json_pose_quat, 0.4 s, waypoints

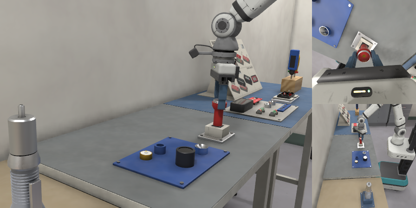R 503 135 905, 0 0 -100, 76 -65 0, 43. Camera -62 930 1121, 71 -67 -23, -68 -73 4
{"arm": {"position": [0.503, 0.135, 0.905], "rotation": [0.001, -0.909, -0.417, -0.003], "gripper": 0.043}}

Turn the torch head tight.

{"arm": {"position": [0.502, 0.135, 0.905], "rotation": [0.001, -0.927, -0.375, -0.003], "gripper": 0.034}}
